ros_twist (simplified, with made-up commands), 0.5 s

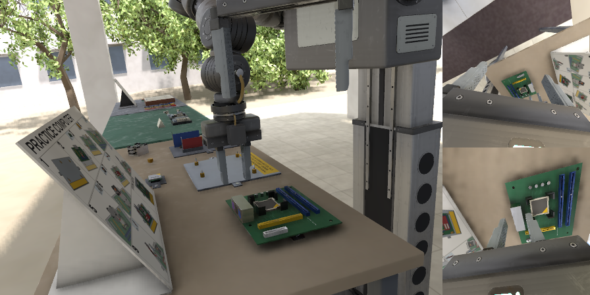R 451 92 99, 0 -1 -100, -99 14 0, 38. L 511 371 303, 0 0 -100, 69 -73 0, 110. Base. Camera 704 663 334, -36 -90 -26, -91 40 -11

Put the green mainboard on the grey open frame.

right_twist: {linear: {x: 0.002, y: 0.019, z: -0.035}, angular: {x: 0.00, y: 0.00, z: 0.00}}
right_gripper: {position: 0.038}
left_twist: {linear: {x: 0.000, y: 0.000, z: 0.000}, angular: {x: 0.00, y: 0.00, z: 0.00}}
left_gripper: {position: 0.110}
cmd_vel: {linear: {x: 0.000, y: 0.000}, angular: {z: 0.000}}
